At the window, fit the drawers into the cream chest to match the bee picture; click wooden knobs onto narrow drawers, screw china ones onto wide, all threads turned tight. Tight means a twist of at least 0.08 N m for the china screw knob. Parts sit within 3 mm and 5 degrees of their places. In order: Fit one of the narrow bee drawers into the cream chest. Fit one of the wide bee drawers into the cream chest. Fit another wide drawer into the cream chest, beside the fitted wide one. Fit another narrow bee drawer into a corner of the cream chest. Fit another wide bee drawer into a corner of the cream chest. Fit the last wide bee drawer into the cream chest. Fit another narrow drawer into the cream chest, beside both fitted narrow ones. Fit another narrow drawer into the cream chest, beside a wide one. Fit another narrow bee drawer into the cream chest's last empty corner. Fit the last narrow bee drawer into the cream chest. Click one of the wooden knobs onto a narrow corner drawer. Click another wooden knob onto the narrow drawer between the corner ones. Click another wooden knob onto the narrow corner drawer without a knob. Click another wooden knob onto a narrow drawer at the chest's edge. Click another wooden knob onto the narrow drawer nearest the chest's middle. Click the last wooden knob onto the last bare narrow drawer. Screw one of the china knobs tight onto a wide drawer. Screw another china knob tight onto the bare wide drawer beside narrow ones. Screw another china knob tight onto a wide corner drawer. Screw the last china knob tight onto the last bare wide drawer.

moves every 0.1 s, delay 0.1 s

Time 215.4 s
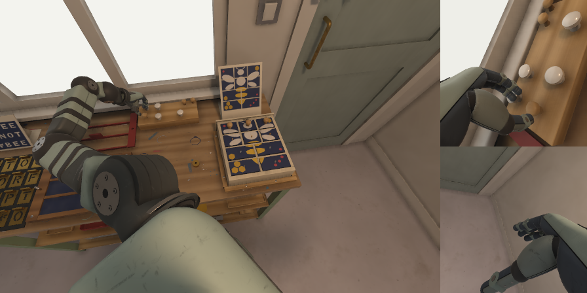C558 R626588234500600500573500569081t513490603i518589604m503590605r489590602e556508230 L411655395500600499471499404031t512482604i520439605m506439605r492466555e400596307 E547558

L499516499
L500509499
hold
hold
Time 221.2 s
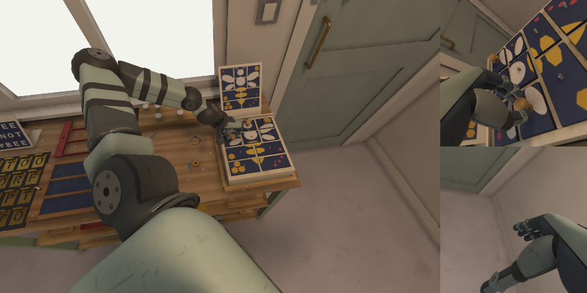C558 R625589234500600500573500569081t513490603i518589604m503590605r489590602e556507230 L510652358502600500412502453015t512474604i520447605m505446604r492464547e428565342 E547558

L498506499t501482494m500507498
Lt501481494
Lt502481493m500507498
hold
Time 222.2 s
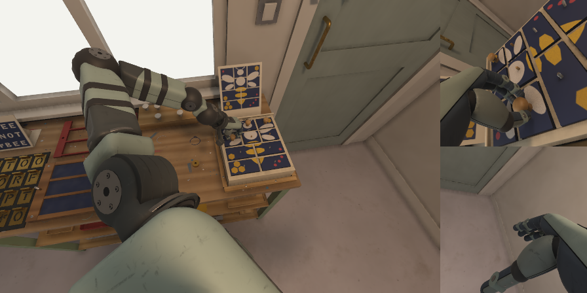C558 R625589234500600500573500569081t513490603i518589604m503590605r489590602e555507230 L510652358502600500412502453018t512477604i520447605m505445605r491463546e428565341 E547558

L499496499t500501500i500499500m500499500
L496484502500498500500t500504500i500496500m500495500
L492473507500496500500t500506500i499492499m500494500r500501504
L480478520500493500500t501504500i499494500
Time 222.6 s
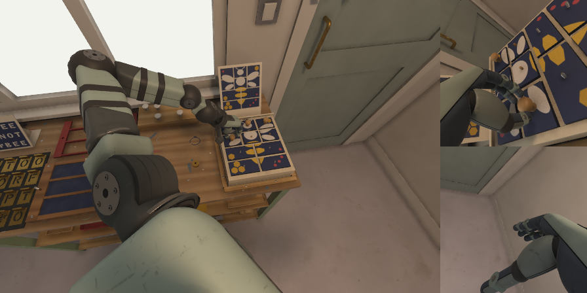C558 R625589234500600500573500569081t513490603i518589604m503590605r489590602e555507230 L509649358502600500412501452023t512479604i520444605m505442605r491464546e426566340 E547558

L468491532500491500500r500501504
L462499537500488501500r500501504
L461500538500486501500r501501504
L463500538501485501500r501501504
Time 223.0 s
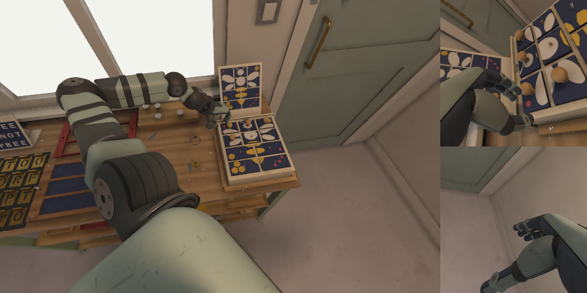C558 R625588234500600500573500569081t513490603i518589604m503590605r489590602e556507230 L496645372502600500420501440031t513482604i520439605m505439605r491465552e415577332 E547558

L463500537501484501500
L463499536500483501500
L463499537500483501500
L463499537501484501500
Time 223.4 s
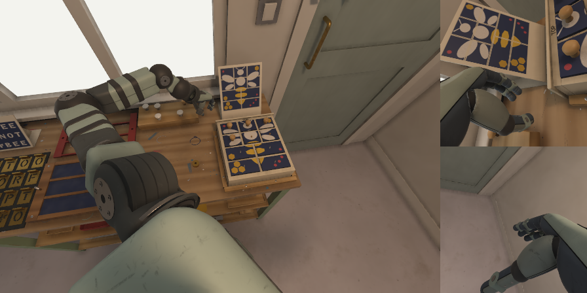C558 R625589234500600500573500569081t513490603i518589604m503590605r489590602e556507230 L481645388501600500436500423031t513482604i520439605m505439605r492466555e411584328 E547558

L463499538501484501500
L462499537500484501500
L462499537500485501500
L463500537501487501500
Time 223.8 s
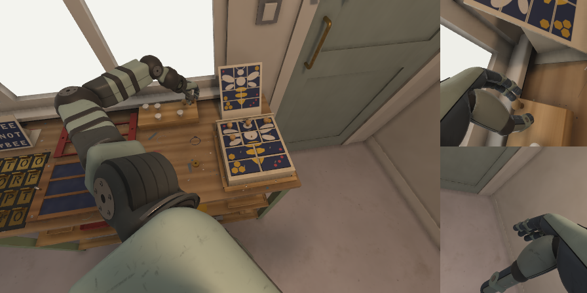C558 R625588234500600500573500569081t513490603i518589604m503590605r489590602e556507230 L465646404500600499456500410031t513482604i520439605m505439605r492466555e413581330 E547558

L465502534501488501500
L476510523501491501500
L489518510501494500500
L497515501
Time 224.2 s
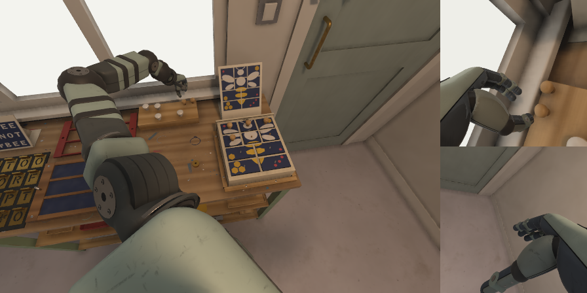C558 R625588234500600500573500569081t513490603i518589604m503590605r489590602e556507230 L454649417499600500469499405031t513482604i520439605m505439605r492466555e418573335 E547558

hold
hold
hold
hold
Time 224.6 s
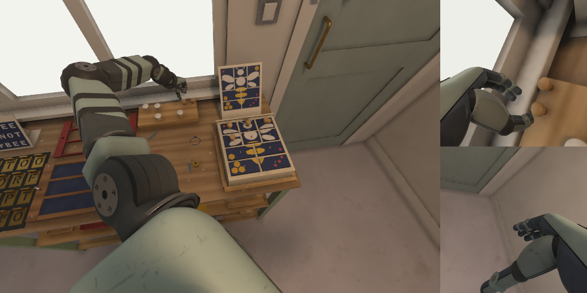C558 R625589233500600500573500569081t513490603i518589604m503590605r489590602e556507230 L453652417500600500471500404031t513482604i520439605m505439605r492466555e420571337 E547558

hold
hold
L500498497
hold
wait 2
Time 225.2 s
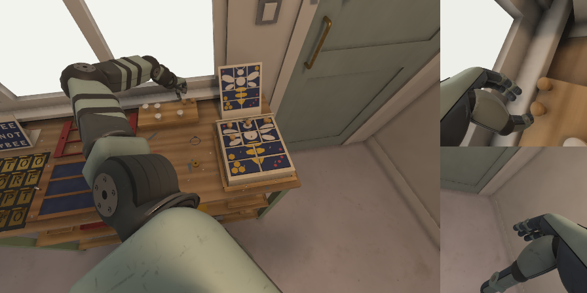C558 R625589233500600500573500569081t513490603i518589604m503590605r489590602e556507230 L453652417500600500471500404031t513482604i520439605m505439605r492466555e420571336 E547558

L500509498
L501518498
L501521497
L501516498
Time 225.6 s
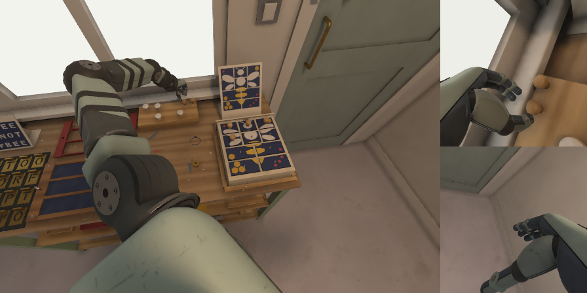C558 R625588234500600500573500569081t513490603i518589604m503590605r489590602e556507230 L454656417500600500471500404031t513482604i520439605m505439605r492466555e423570338 E547558

L500509498
L500502498
hold
hold
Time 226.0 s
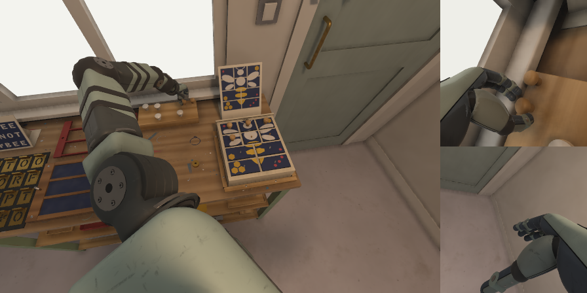C558 R625589233500600500573500569081t513490603i518589604m503590605r489590602e556507229 L454661417500600500471500404031t513482604i520439605m505439605r492466555e426570340 E547558

Lt500499500i500502500m500501500
Lt500496500i500505500m500504500
Lm500508500
Lt500496500i500505500m500504500
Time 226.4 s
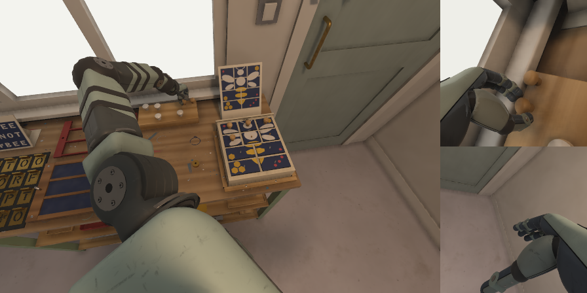C558 R625589233500600500573500569081t513490603i518589604m503590605r489590602e556507230 L454661417500600500471500404026t513480604i520442605m505441605r492466555e426570340 E547558

Lt500497500i500505500m500504500
Lt500497500m500503500
Lt500497500
Lt501488497i499506498m500504498r500500499
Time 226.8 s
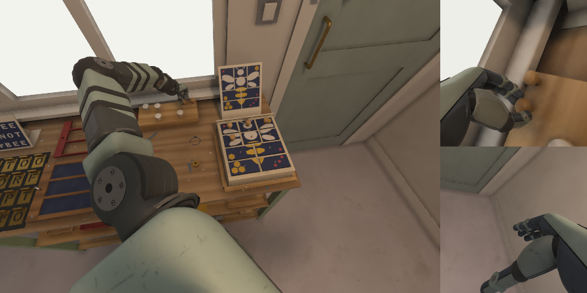C558 R625589233500600500573500569081t513490603i518589604m503590605r489590602e556507230 L454661417500600500471500404019t513478604i520446606m505446605r492466555e426570340 E547558

Lt503475490i498512495m499510495r500500497
Lt503469486i498515494m499513493
L500497498t503473488m500512495
L499487498t503475489i498515494m500513494r500500498
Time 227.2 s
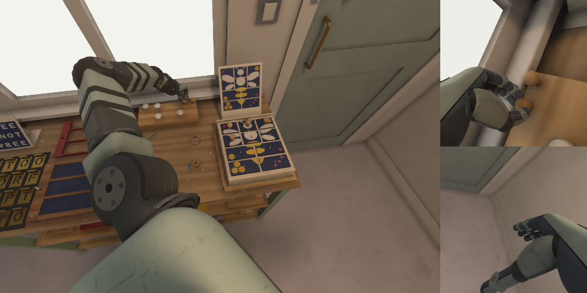C558 R625589234500600500573500569081t513490603i518589604m503590605r489590602e556507230 L454660417500600500471500404012t513472603i520447605m504447604r492466553e426570340 E547558

L499475498t502481492i498513495r500500498
L503462497t501492497i499505498m500506498r500500498
L509455492t499515507i501493503m501492505r500500504
L521465482
